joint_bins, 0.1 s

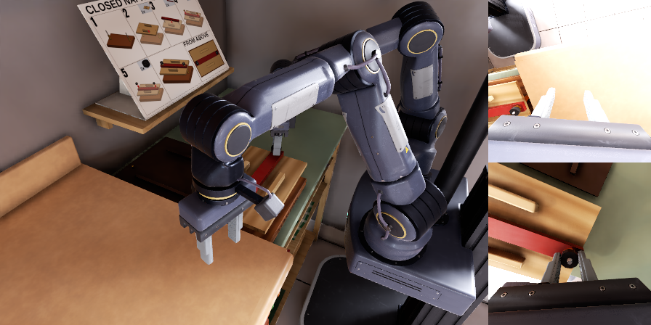R joints -69 49 -48 88 18 66 -5, 424 44 127, 0 0 -100, 42 -91 0, 29. L joints -25 37 -108 78 -148 -90 -90, 341 511 251, 1 0 -100, 30 95 0, 50. Torso joints 438. Base. Camera 161 797 680, 35 -71 -61, -89 -45 1

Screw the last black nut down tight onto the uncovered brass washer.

126 129 125 128 131 128 136 0 128 128 128 128 128 128 128 115 128 128 128 128
